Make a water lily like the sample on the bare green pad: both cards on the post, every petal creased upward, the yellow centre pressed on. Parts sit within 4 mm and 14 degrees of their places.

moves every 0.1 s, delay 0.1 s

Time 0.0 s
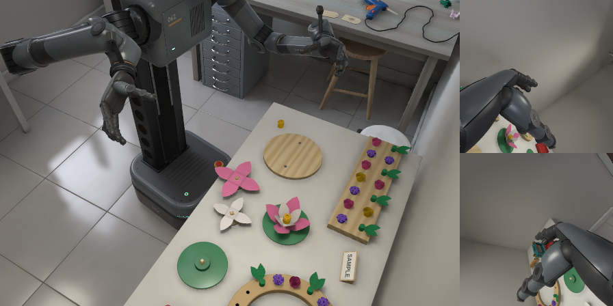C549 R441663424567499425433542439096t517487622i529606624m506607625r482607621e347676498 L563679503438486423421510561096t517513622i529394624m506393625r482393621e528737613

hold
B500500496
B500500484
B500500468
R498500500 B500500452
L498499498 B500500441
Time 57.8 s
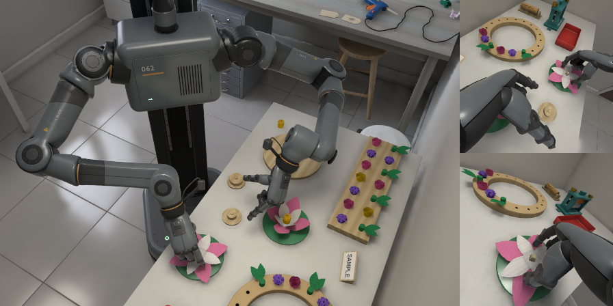C549 R473758389520598505519501402036t517512623i527585625m506544573r487540565e369708431 L512739420432571517482461590068t516512622i529399625m506456575r487460566e574707516

R500488500t500510499i499490499m500500498r500501498
R500479498501498500500t501520497i498480497m500500497r500500497
R502480493502492498500t502533491i497468491m500500497r500500497
R504485489503487496500t500495501i500501501m500500504r500499504 L499500500499500500500
R503492489503487496500t499490503i500507503 L496501498498500500500
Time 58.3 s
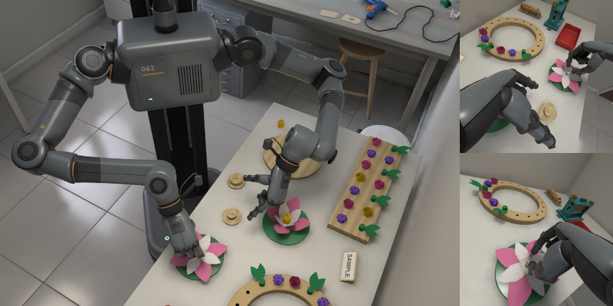C549 R474750387522597510530503405000t518537619i525559621m506544571r487540563e368704429 L512739420432571517482461590068t516512622i529399625m506456575r487460566e574707516

R501496493501493498500t499491504i501506504r500500504 L496501497
Ri500498501 L498500499
Rt500505500i500496500
Rt500505500i500495500
R500500500i500495500 L500500500
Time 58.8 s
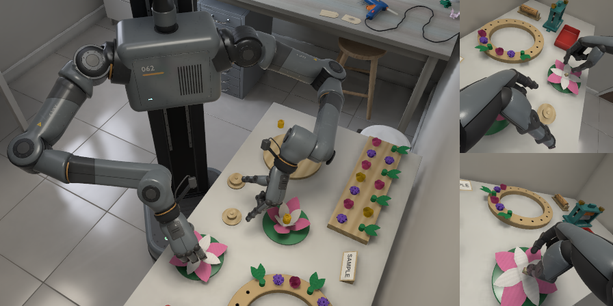C549 R475749385523597512536503407009t517529623i525565625m506544575r487540567e367702429 L511739419432572516482462591068t516512622i529399625m506456575r487460566e574708515

Rt500503500i500495500
Rt500503500i500495500
Rt500503500i500495500
Rt500503500
Rt500503501
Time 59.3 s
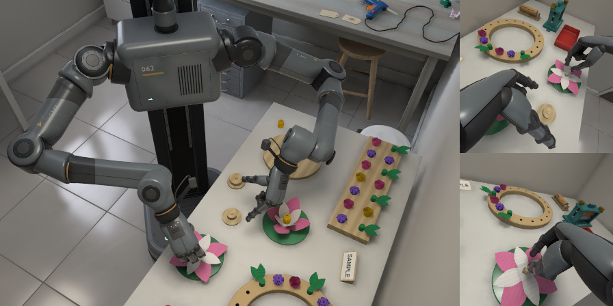C549 R475749385523597512536503407001t517534623i524557625m506544575r487540567e367702429 L511739419432572516482462591068t516512622i529399625m506456575r487460566e574708515

R500500500500499500500t500507498i499491497m500500499r500500499 L499500499
R501500498501497499500t500501500i500499500m500499500r500501500 L495501496499500499500
R501500494501494498500t499500500 L490502493497500498500
R502499490502490497500 L484502489495501497500
R503499489503486497500 L479504486493501496500
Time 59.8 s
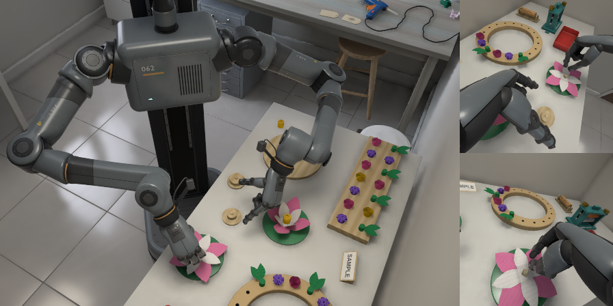C549 R475749383524596517544504411000t516536623i524555625m506543575r487541567e367701429 L507740416434574514482467592068t516512622i529399625m506456575r487460566e573709512

R504499487503485496500m500501500r500499500 L476505484492501495500
R504499486503485496500 L473505484492501494500
R504498487503484496500t501500500 L471505485491501494500
R504499487503484496500 L470506487491501495500
R504499486502485496500 L472506490491501495500
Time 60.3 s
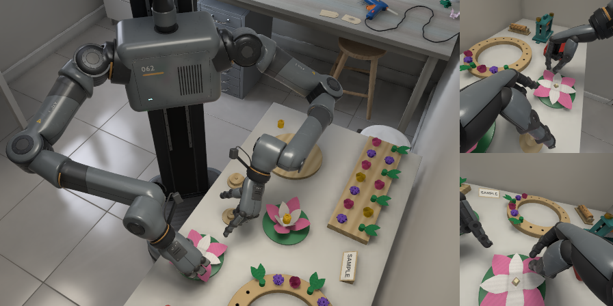C549 R478749376524592530569505428000t517536623i524556625m506544575r487540567e371696425 L492744407442582503481483597068t516512622i529399625m506456575r487460566e569714500

R505500486502485496500 L474506493492500495500
R505501486503485496500 L477506497493500496500e489513490
R505502485503484496500 L480506499494501497500
R505504484503484496500 L482509501496501497500
R506507484503486496500 L484510502496500497500
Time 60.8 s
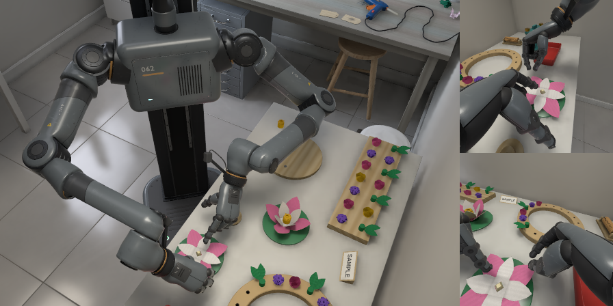C549 R480750368521588542587502451000t517536623i524556625m506544575r487540567e385698421 L480748404449586494482496598068t516512622i529399625m506456575r487460566e564720494

R505508486502489497500 L487510503497500498500
R503507490501491498500 L490508503498500499500
R502504494 L495505502
R500502498500499500500
hold
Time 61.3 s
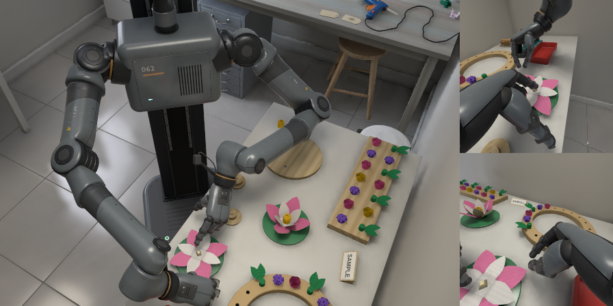C549 R482752364518586547593500463000t517536623i524556625m506544575r487540567e399699420 L476752405451586491482500598068t516512622i529399625m506456575r487460566e562723493

hold
hold
L500500500
R500504500 L499502500500499500500
R499512500500501500500 L497508500500497500500
R499518500500502500500 L497512500500496500500
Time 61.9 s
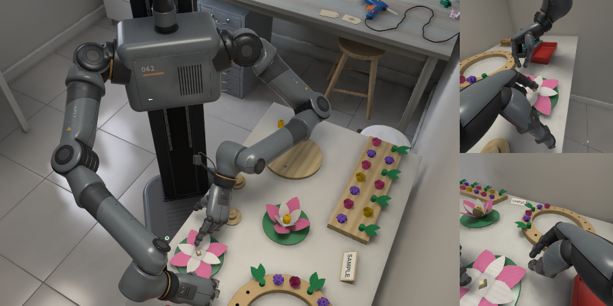C549 R482754364518587546593500463000t517536623i524556625m506544575r487540567e400700420 L476752405451586490480500598068t516512622i529399625m506456575r487460566e561724493

R499521500 L498513500
R498518503500501500500e498505503 L499512500
R497507510e483503503 L500511500
R495495513 L499508500
R496484512 L499505501i500495499
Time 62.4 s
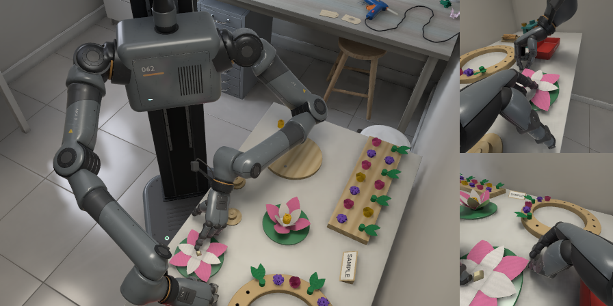C549 R481761366519587546592500461000t517536623i524556625m506544575r487540567e395702421 L475758405451586488478500597068t516512622i529399625m506456575r487460566e559726495

R497478511500500500500 Li500495498
R498478515 Li500496499
R497482519
R496488521 L501503499
R497493518t500501500
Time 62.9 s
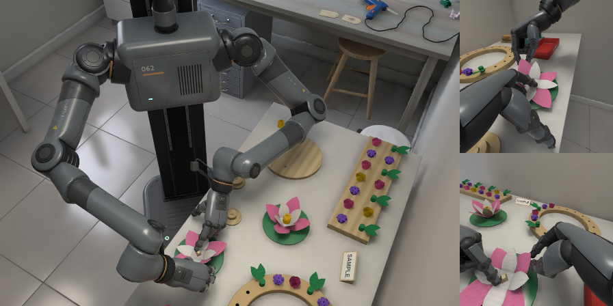C549 R479751375519587546592500461000t517536623i524556625m506544575r487540567e382700422 L474759405451586488478501598071t516513622i529394623m506456575r487460566e559726495

R498498510
R499500501500501500500
R500502493499504499500e496497501
R500504487499508498500t500498501 L501499499
R499504482498511497500 L501489499
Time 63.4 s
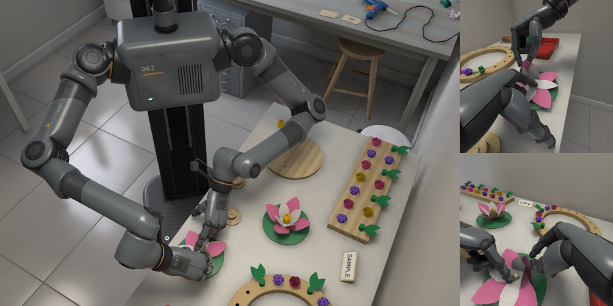C549 R478750377522587544590499457000t517538623i524556625m506544575r487540567e378699423 L474759405451586488478501598071t516513622i529394624m506456575r487460566e559726495

R499506480498512497500t500499500 L503485498501501499500i500499499
R499506480497512497500 L507491498501506499500e506492499
R497505485497513498500 L511497497501510500500i500501501
R491504496497513498500 L513500497500512501500
R487503503497513497500 L513500497500513501500
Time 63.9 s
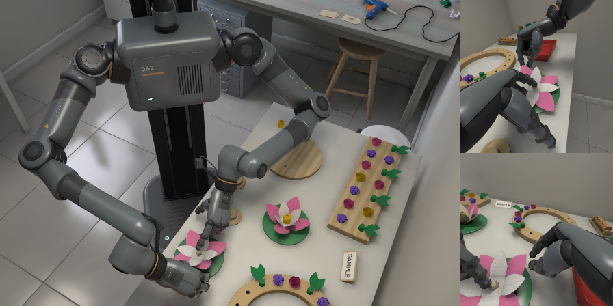C549 R478753367535587533578492437000t517536623i524556625m506544575r487540567e374701426 L478755404451587494488500599071t516513622i529394623m506456575r487460566e563720494

R485503506497513497500 L512500497500511500500
R485502507497513497500 L509502497500508500500
R485503507497512497500 L505508499
R486503507497512497500 L501512500
R486504507498513497500 L499511501
